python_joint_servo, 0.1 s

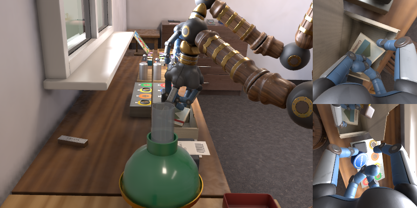R joints 52 14 -47 116 36 -105 47, 633 -221 210, 28 39 -88, 81 -59 0, 47, tips 0 -40 177, 47 0 179, -28 26 185, 26 0 113. L joints 3 12 -38 102 4 -103 116, 577 -25 92, 16 -3 -99, -18 -98 0, 137, tips 0 59 178, -14 0 153, 0 -98 179, 26 0 113. Torso joints 449. Base. Camera 367 916 494, 27 -89 -37, -95 -30 2
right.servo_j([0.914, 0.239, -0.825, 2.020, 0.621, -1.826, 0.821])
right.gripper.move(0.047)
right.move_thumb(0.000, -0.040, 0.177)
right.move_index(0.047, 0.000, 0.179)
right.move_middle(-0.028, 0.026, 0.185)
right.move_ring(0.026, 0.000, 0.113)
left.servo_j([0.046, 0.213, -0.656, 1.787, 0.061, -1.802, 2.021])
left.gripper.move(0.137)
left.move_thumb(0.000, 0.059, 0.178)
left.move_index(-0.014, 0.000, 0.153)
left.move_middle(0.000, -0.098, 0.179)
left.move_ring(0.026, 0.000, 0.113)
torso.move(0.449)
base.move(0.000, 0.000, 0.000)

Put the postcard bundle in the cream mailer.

right.gripper.move(0.032)
right.move_thumb(0.000, -0.035, 0.175)
right.move_middle(-0.025, 0.015, 0.182)
right.move_ring(0.025, 0.000, 0.113)
left.servo_j([0.047, 0.201, -0.651, 1.735, 0.053, -1.742, 2.010])
left.gripper.move(0.122)
left.move_thumb(0.000, 0.048, 0.176)
left.move_index(-0.016, 0.000, 0.151)
left.move_middle(0.000, -0.084, 0.180)
